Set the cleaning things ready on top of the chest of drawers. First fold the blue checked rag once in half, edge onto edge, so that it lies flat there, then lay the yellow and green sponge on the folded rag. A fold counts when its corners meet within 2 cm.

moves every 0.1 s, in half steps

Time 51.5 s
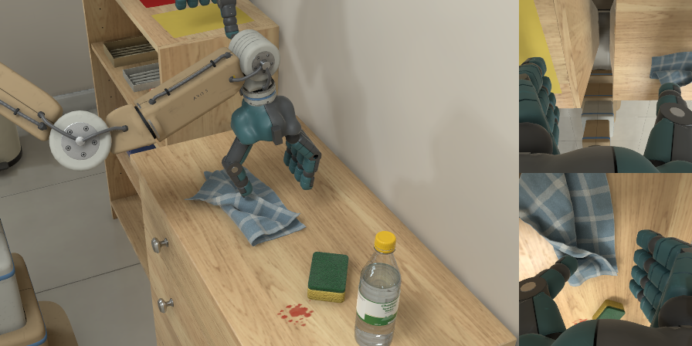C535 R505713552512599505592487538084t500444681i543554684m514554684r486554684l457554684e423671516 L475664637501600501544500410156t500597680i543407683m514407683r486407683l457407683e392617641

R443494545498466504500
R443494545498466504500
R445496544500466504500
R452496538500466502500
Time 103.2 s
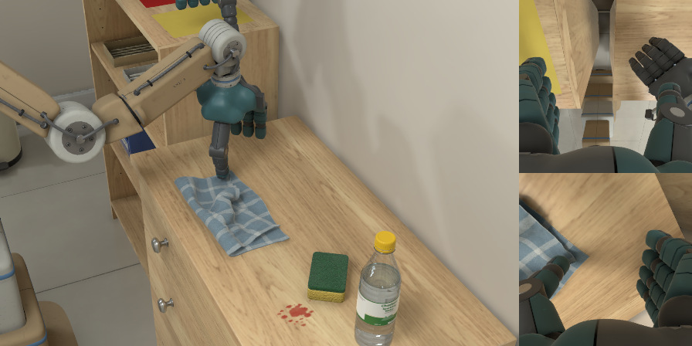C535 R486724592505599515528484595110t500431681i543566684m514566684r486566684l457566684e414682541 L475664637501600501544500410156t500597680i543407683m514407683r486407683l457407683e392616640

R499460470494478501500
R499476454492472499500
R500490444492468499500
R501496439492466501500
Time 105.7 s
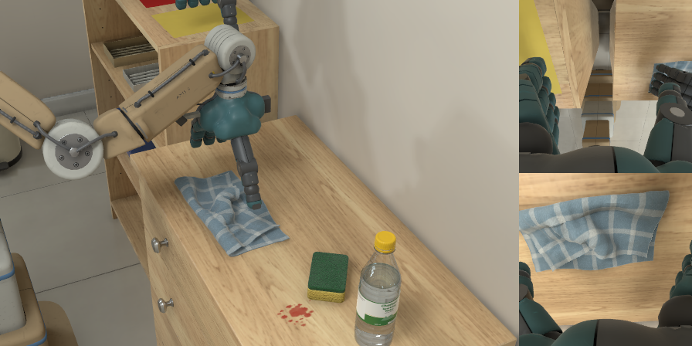C535 R487717560500600500464500593156t500378662i543620667m514620667r486620667l457620667e418679522 L475664637501600501544500410156t500597680i543407683m514407683r486407683l457407683e392617640

Rt500504504i500496502m500496502r500496502l500496502
R502500500500502498500t500511509i500490506m500490506r500490506l500490506
R510504499502504498500t500512510i500487509m500487509r500487509l500487509
R512506499504504498500t500513510i500488508m500488508r500488508l500488508
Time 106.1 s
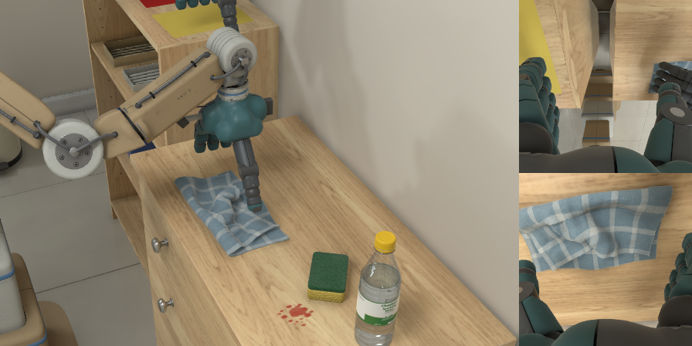C535 R489718560501600501466499594156t500386668i543610673m514610673r486610673l457610673e418678522 L475664637501600501544500410156t500597680i543407683m514407683r486407683l457407683e392617640

R514506496504502496500t500512509i500489508m500489508r500489508l500489508
R512506497502502496500t500512508i500487508m500487508r500487508l500487508
R512506499502504496500t500512508i500488507m500488507r500488507l500488507
R512504499504504496500t500512506i500487504m500487504r500487504l500487504
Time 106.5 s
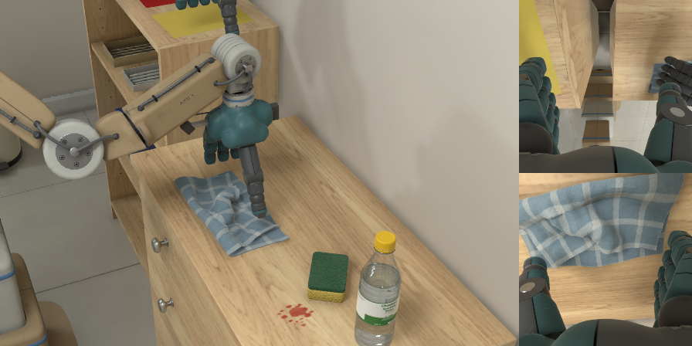C535 R492720559503600503468498595156t500396676i543597681m514597681r486597681l457597681e418678521 L475664637501600501544500410156t500597680i543407683m514407683r486407683l457407683e392617640

R512506499504504498500t500513504i500495502m500495502r500495502l500495502
R512506497504504498500t500507503i500496501m500496501r500496501l500496501
R512506499t500504501i500497500m500497500r500497500l500497500
R510506499502502496500t500502501i500498501m500498501r500498501l500498501
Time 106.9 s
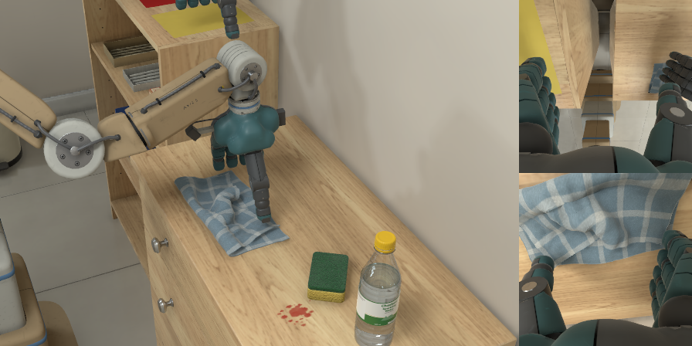C535 R496723558505600505471496595156t500407681i543589684m514589684r486589684l457589684e419677521 L475664637501600501544500410156t500597680i543407683m514407683r486407683l457407683e392617640

R510504499502502496500t500507503i500497501m500497501r500497501l500497501
R504500500502502498500t500501500i500499500m500499500r500499500l500499500
R500496500t500506502i500497500m500497500r500497500l500497500
Rt500510503i500496501m500496501r500496501l500496501
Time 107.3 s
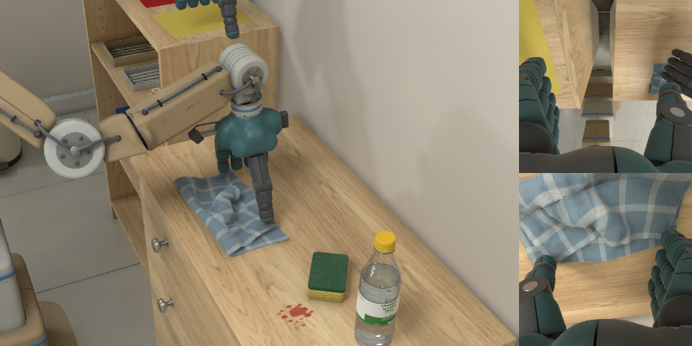C535 R497724558506600506472496596150t500411682i543586684m514586684r486586684l457586684e419677520 L475664637501600501544500410156t500597680i543407683m514407683r486407683l457407683e392617640

Rt500499498i500501499m500501499r500501499l500501499
Rt500499499i500501500m500501500r500501500l500501500
R496500500t500495497i500503499m500503499r500503499l500503499
R496504500498500498500
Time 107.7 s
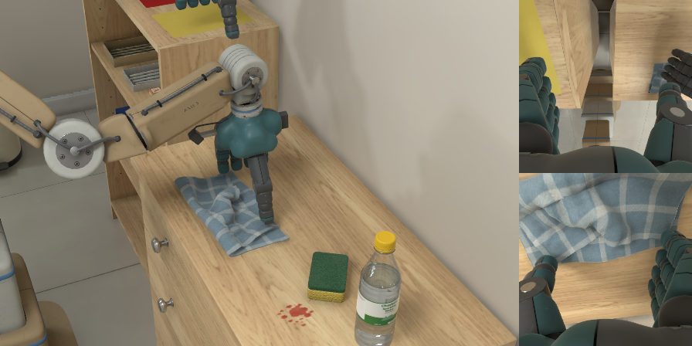C535 R497724558507600506472496596150t500411681i543587684m514587684r486587684l457587684e419677520 L475664637501600501544500410156t500597680i543407683m514407683r486407683l457407683e392617640

R494506503
R494506503498500498500
R494506501
R496504500498498498500
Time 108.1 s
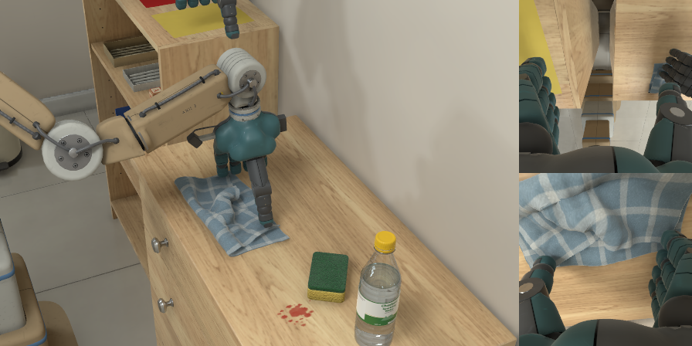C535 R497726558507600504471498596152t500410680i543588684m514588684r486588684l457588684e418678521 L475664637501600501544500410156t500597680i543407683m514407683r486407683l457407683e392617640

R496504500
R496504500
R496504500500500498500
R496502502
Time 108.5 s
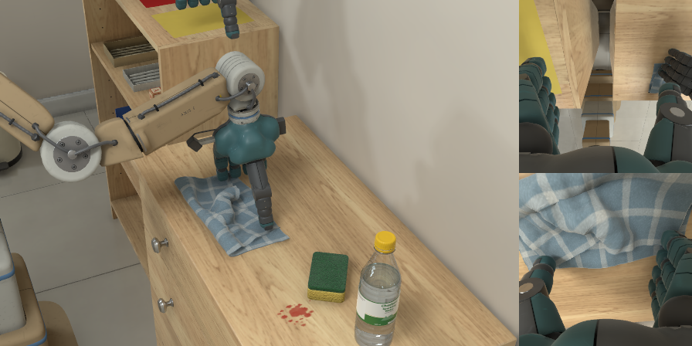C535 R497728558508600504471499596153t500409680i543588684m514588684r486588684l457588684e417679521 L475664637501600501544500410156t500597680i543407683m514407683r486407683l457407683e392617640

R496502502
R496502500
R496502500
R498502500
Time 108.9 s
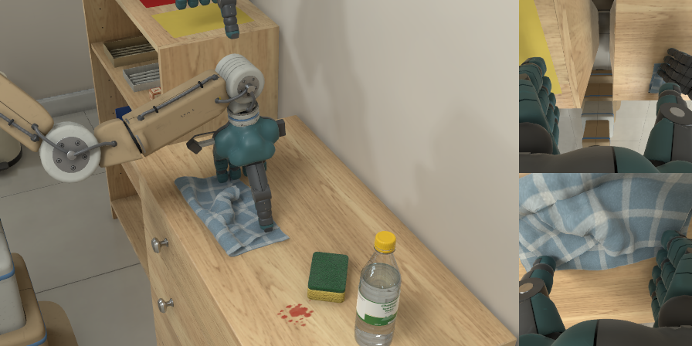C535 R497729558508600504471499596153t500409680i543588684m514588684r486588684l457588684e416680522 L475664637501600501544500410156t500597680i543407683m514407683r486407683l457407683e392617640

R498504500
R496494500
L488498501
hold
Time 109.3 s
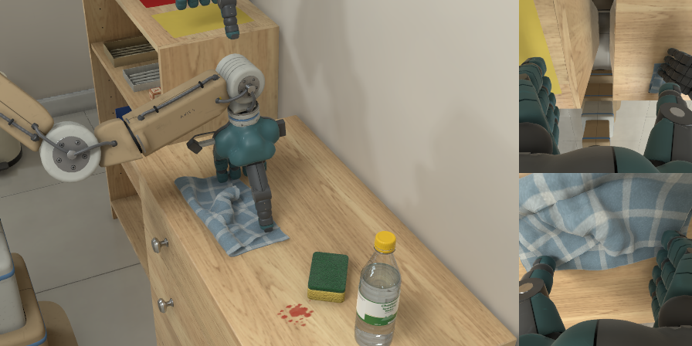C535 R497729558508600504471499596153t500409680i543588683m514588683r486588683l457588683e416680522 L475664637501600501544501410156t500597680i543407683m514407683r486407683l457407683e392616640

hold
R496496500
hold
R496498500i500499500
R498502500
R498504500
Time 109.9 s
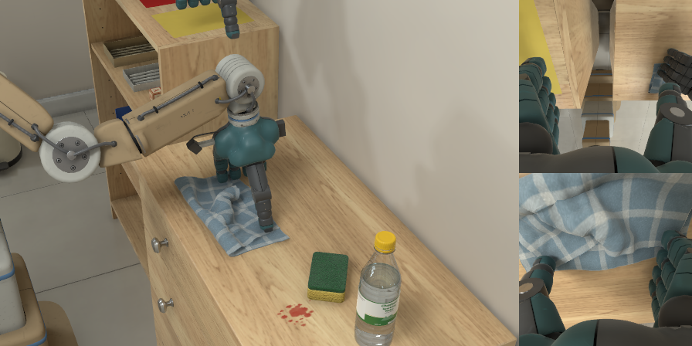C535 R497729558508600504471499596153t500409680i543588683m514588683r486588683l457588683e416680522 L475664637501600501544500410156t500597680i543407683m514407683r486407683l457407683e392616640

hold
hold
R496502500
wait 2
Rt500495500i500504500m500504500r500504500l500504500
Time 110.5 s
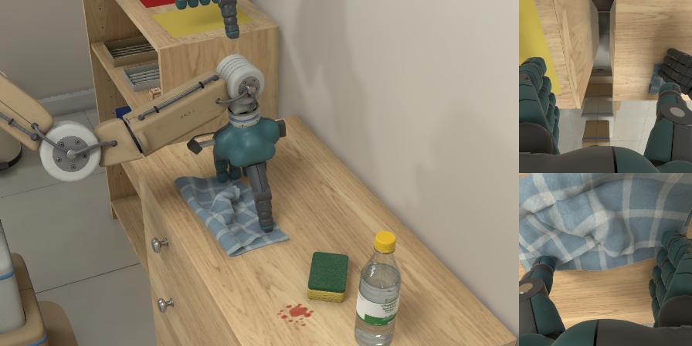C535 R497730558508600504471498596154t500409680i543588683m514588683r486588683l457588683e417680522 L475664637501600501544500410156t500597680i543407683m514407683r486407683l457407683e392615640

R498502498t500489497i500511497m500510497r500510497l500510497
R500502496t500485494i500514495m500511496r500511496l500511496
R500502496t500486494i500513495
R500500496500498498500t500489494i500510495
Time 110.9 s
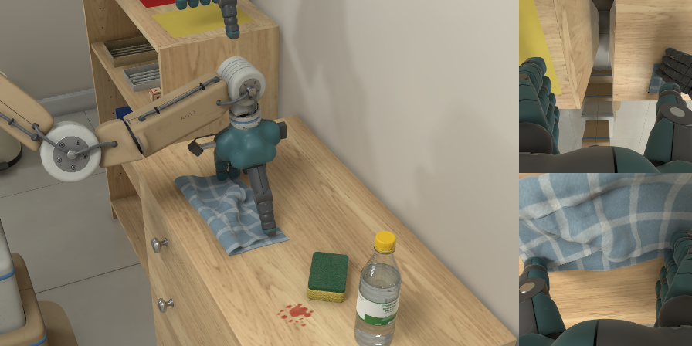C535 R497730558508600504470499595156t500395675i543600680m514600680r486600680l457600680e417680522 L475664637501600501544500410156t500597680i543407683m514407683r486407683l457407683e392616640

R500500496t500493496
R500500496t500501500
R500500496498500500500t500504503
R500500496
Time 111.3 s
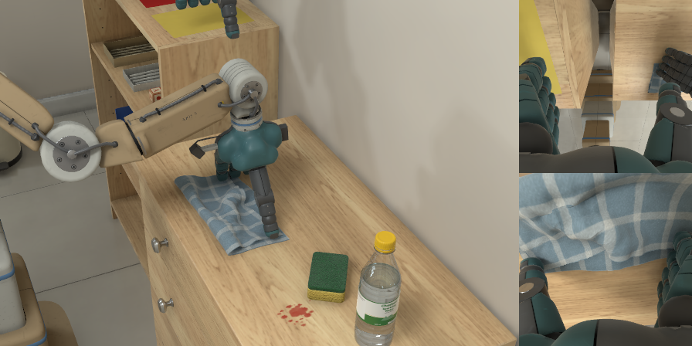C535 R498731557508600504469498595156t500393674i543602678m514602678r486602678l457602678e417679521 L475664637501600501544500410156t500597680i543407683m514407683r486407683l457407683e392616640

Rt500505503i500504499
R498502498
Rt500505502i500503499
hold
